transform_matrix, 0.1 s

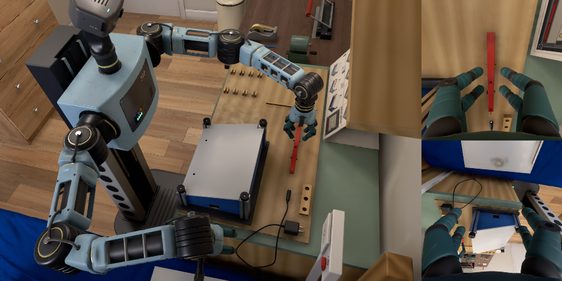R 441 -367 1012, -5 32 -95, -99 -15 0, 100, tips 19 -58 131, 19 58 131, -19 58 131, -19 -58 131. L 617 128 870, 0 0 -100, 100 -1 0, 28, tips 19 22 131, 19 -22 131, -19 -22 131, -19 22 131. Base. Camera 588 -627 1793, -23 56 -79, 96 27 -9
right matrix: 0.146 -0.988 -0.049 0.441 -0.935 -0.154 0.319 -0.367 -0.323 -0.001 -0.947 1.012; gripper: 0.100; thumb: 0.019 -0.058 0.131; index: 0.019 0.058 0.131; middle: -0.019 0.058 0.131; ring: -0.019 -0.058 0.131
left matrix: 0.011 1.000 0.001 0.617 1.000 -0.011 0.000 0.128 0.000 0.001 -1.000 0.870; gripper: 0.028; thumb: 0.019 0.022 0.131; index: 0.019 -0.022 0.131; middle: -0.019 -0.022 0.131; ring: -0.019 0.022 0.131
base: 0.000 0.000 0.000

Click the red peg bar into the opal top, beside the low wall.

left matrix: 0.011 1.000 0.000 0.616 1.000 -0.011 0.000 0.113 0.000 0.000 -1.000 0.862
